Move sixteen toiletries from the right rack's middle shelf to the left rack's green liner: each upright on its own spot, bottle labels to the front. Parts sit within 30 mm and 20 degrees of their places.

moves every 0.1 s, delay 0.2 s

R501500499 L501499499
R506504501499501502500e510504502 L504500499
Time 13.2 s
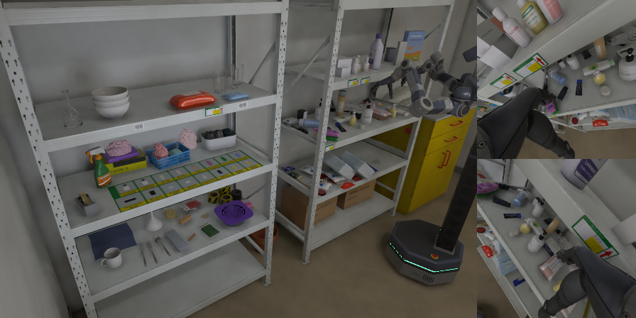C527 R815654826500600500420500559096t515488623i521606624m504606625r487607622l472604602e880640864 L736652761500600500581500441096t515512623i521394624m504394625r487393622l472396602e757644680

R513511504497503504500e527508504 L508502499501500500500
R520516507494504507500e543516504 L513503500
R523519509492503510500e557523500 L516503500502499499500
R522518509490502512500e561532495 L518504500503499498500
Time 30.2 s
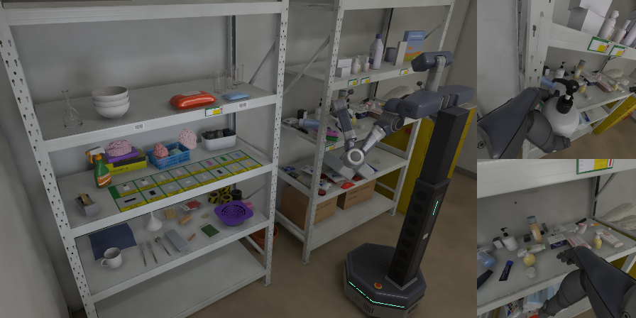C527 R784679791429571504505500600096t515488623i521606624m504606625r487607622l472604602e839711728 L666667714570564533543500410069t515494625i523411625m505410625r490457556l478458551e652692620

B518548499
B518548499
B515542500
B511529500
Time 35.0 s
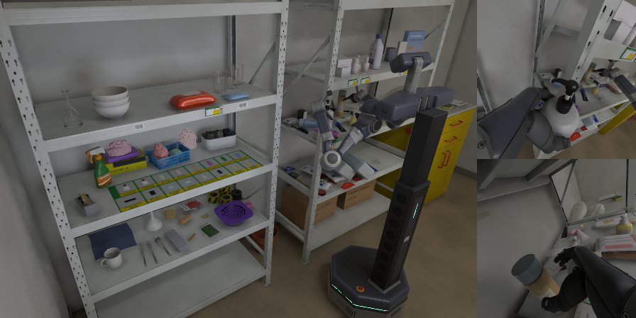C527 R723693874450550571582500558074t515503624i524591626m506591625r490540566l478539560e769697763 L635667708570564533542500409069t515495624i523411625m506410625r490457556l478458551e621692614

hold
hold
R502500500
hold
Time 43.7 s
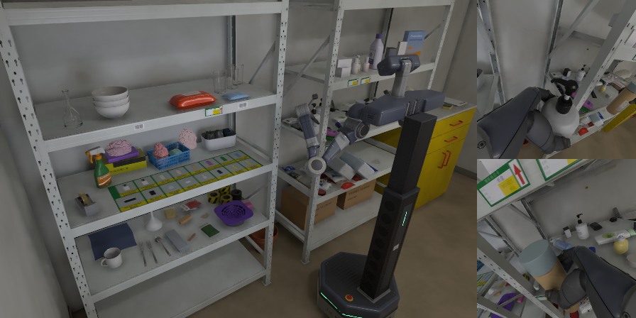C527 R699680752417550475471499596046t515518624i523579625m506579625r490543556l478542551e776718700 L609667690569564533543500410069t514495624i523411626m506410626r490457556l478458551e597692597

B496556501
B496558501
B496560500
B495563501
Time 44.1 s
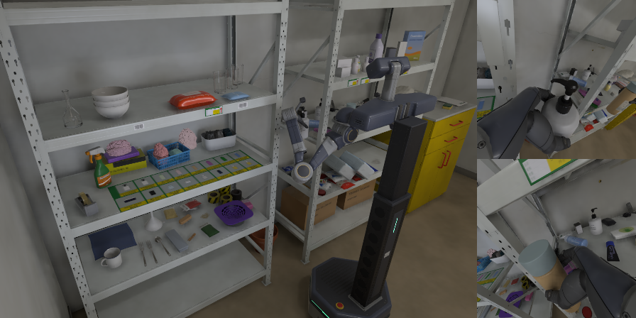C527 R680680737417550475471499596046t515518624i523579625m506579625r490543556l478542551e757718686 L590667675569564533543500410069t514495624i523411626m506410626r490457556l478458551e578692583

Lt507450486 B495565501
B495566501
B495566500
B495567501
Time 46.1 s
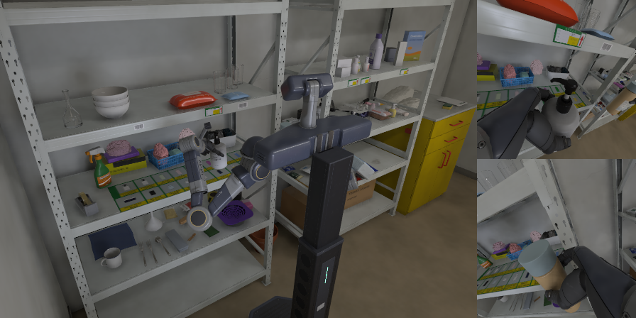C527 R566680654417550474470499595046t515518624i523579625m506579625r490543556l478542551e643718603 L476667590569564534544500410069t516495624i523411625m506410626r490457556l478458551e466692498

Lt503450486 B497535500
B497530501
B498526500
B499522500
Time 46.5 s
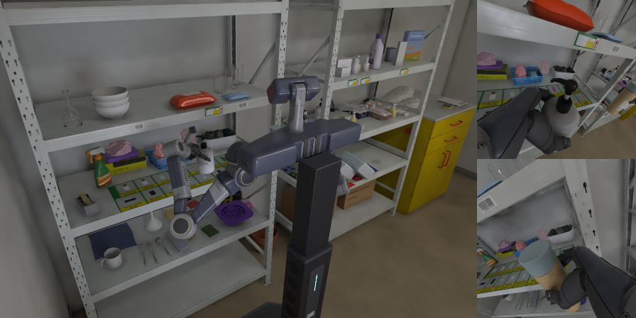C527 R552680643418550474470499595046t515518624i523579625m506579625r490543556l478542551e629718593 L462667580569564534544500410069t515495624i523411625m506410626r490457556l478458551e451692487

B499518500
B499513500
B499508500
hold
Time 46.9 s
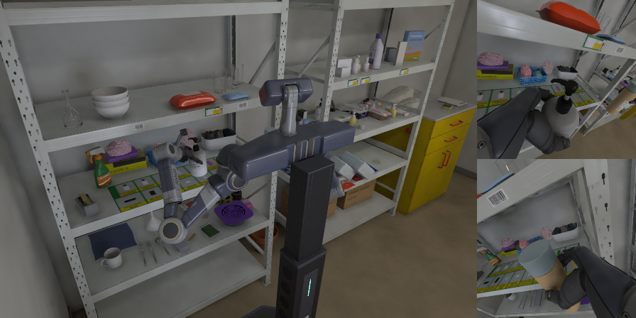C527 R545680638417550474470499595046t515518624i523579625m506579625r490543556l478542551e621718587 L455667574569564534544500410069t514495624i523411625m506410626r490457556l478458551e443692481

hold
Lt506450487
hold
hold
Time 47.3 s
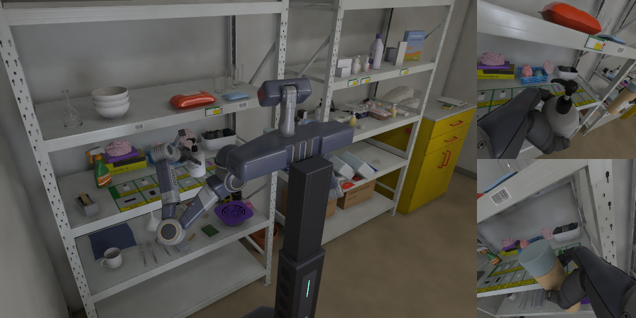C527 R544680637417550474470499595046t515518624i523579625m506579625r490543556l478542551e619718585 L454667574569564534544500410069t514495624i523411625m506410626r490457556l478458551e442692479

hold
hold
hold
hold
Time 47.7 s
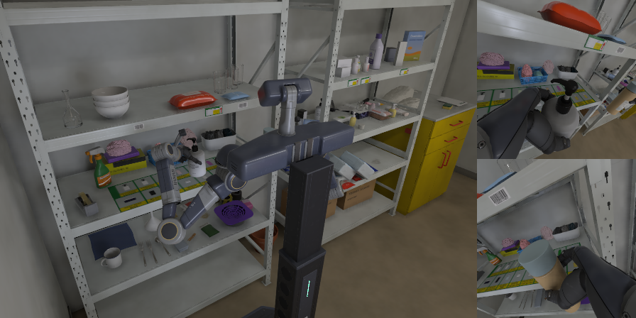C527 R544680637417550474470499595046t515518624i523579625m506579625r490543556l478542551e619718585 L454667574569564534544500410069t514495624i523411626m506410626r490457556l478458551e442692480

R491500502 L494502505500499500500
R479501505 L484507511500497500500
R468503509 L475512517500495500500
R460503511500501500500 L469515520500493501500
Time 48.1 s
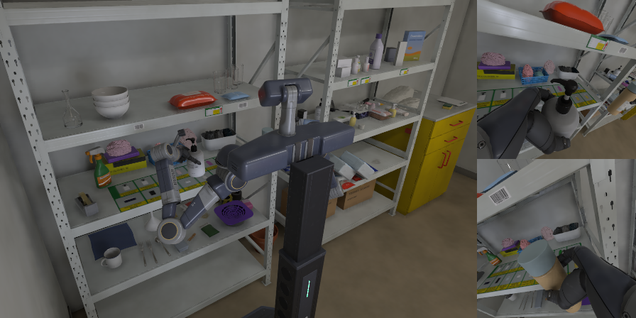C527 R541680638417550474470499595046t515518624i523579625m506579625r490543556l478542551e619718586 L452668575569564535545500411069t514495624i523411626m506410626r490457556l478458551e442692480

R455503511500502500500 L466516522499489502500e496500507
R453504512500502500500 L465516523499486502500e496499506
R454504511500503500500 L466516523500485503500t507450487e497501508
R454504511500503500500 L466517523500484503500e497503509
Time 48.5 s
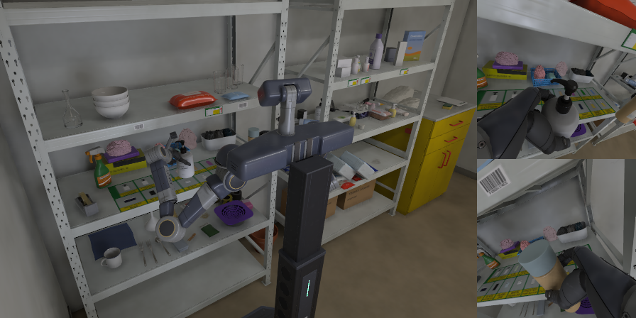C527 R525682643417550474470500595046t515518624i523579625m506579625r490543556l478542551e616715597 L440675584564565541554500416069t514495624i523411626m506410626r490457556l478458551e440694484

R453506511500502500500 L464517522500484503500e496502511
R453507512500502500500 L463517521500484502500e495501512
R453507512 L463516521500486501500e494500514
R453507512 L463516521500487500500e493499517
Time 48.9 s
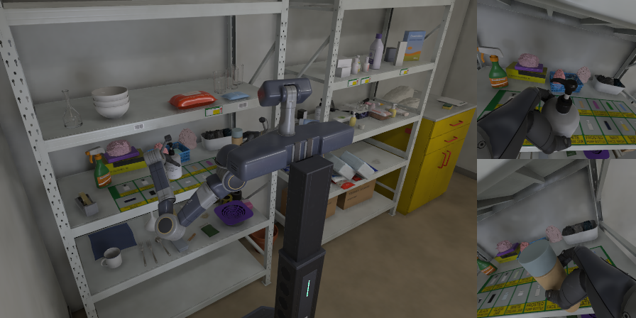C527 R500686649417551476473501596046t515518624i523579625m506579625r490543556l478542551e607711611 L421685597549567556574502433069t516495624i523411625m506410626r490457556l478458551e439695488

R454507513501500501500 L463515522500487500500e492497520
R454506514 L463514523500488500500e491495522
R455504515500499501500 L463513524500488500500e490493524
R455503516 L464512524500488499500e489492527
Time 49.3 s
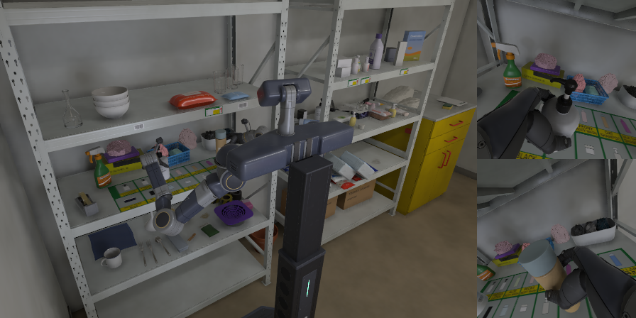C527 R478690655417551476473501596046t515518624i523579625m506579625r490543556l478542551e594706622 L403693608538567563586501448069t516495624i523411625m506410626r490457556l478458551e436694495

R457501517501500501500 L466510524500489499500t504450486e490491528
R460499516501500501500 L469508523500489500500e491490529
R464498515 L473507521499489501500e493490527
R469499514500500501500 L477508518500490500500e495492526
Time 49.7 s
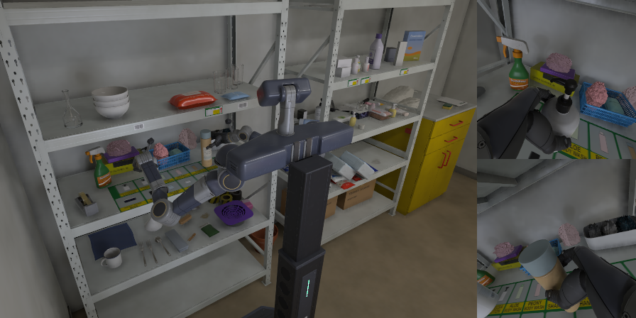C527 R460692662418551475471501596046t515518624i523579625m506579625r490543556l478542551e579699629 L388700618530567568592498461069t516495624i523411625m506410626r490457556l478458551e432692506

R475502512 L483509514500492500500e497495522
R480505510 L488510509500494501500e499498517
R489509507 L494511505e501501511
R497511503 L499512501t503450487e503503507
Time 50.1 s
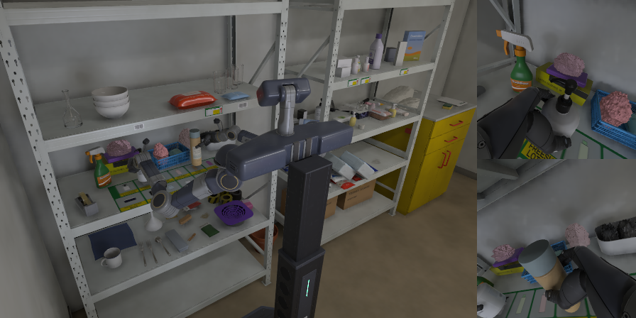C527 R443695668418551474470501595046t515518624i523579625m506579625r490543556l478542551e567691632 L376707628519568570597498476069t516495624i523411625m506410626r490457556l478458551e430689516

R501511500 L502510499e503504505
R503507500 L503505499e501502504
R503503499 L503502499500499500500e500500503
hold
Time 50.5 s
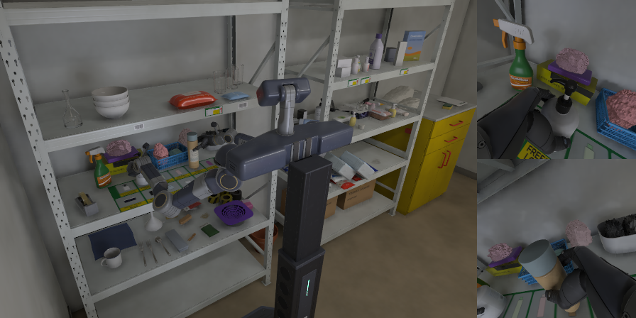C527 R440700670418550474470501596046t515518624i523579625m506579625r490543556l478542551e563691631 L374713629518568571597498477069t515495624i523411625m506410626r490457556l478458551e432691519

L501501499
R501499500
Rt507546481i498476495
hold
R502500500
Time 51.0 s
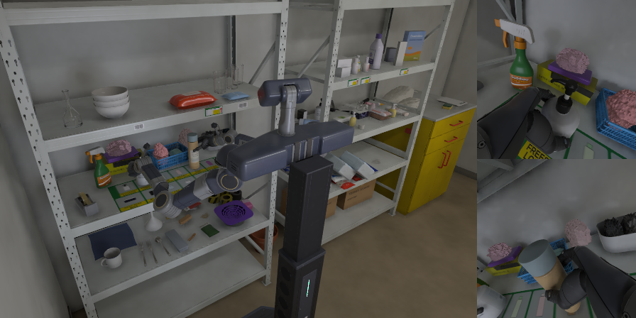C527 R440701670417550474471501596046t515518624i523579625m506579625r490543556l478542551e563692630 L374713629517568571597499478069t515495624i524412625m506410626r490457556l478458551e432691519

R502501500
R502502499
hold
hold
